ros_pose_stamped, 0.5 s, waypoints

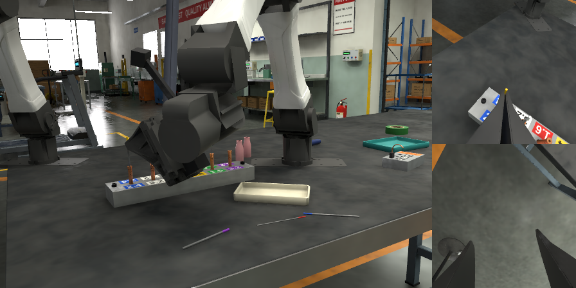R 393 -297 123, 3 -4 -100, 3 100 -4, 75. L 310 24 95, -38 -77 -51, -90 44 1, 2. Camera 868 246 208, -97 -15 -20, -14 99 -3
right_pose: {position: {x: 0.3927, y: -0.2968, z: 0.1228}, orientation: {x: 0.016, y: 1.000, z: -0.020, w: 0.015}}
right_gripper: {position: 0.0750}
left_pose: {position: {x: 0.3098, y: 0.0239, z: 0.0952}, orientation: {x: 0.464, y: -0.736, z: 0.258, w: 0.421}}
left_gripper: {position: 0.0015}

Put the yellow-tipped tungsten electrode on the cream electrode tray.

right_pose: {position: {x: 0.3927, y: -0.2967, z: 0.1228}, orientation: {x: 0.015, y: 1.000, z: -0.020, w: 0.015}}
left_pose: {position: {x: 0.3097, y: 0.0263, z: 0.1309}, orientation: {x: 0.451, y: -0.746, z: 0.267, w: 0.410}}
left_gripper: {position: 0.0000}
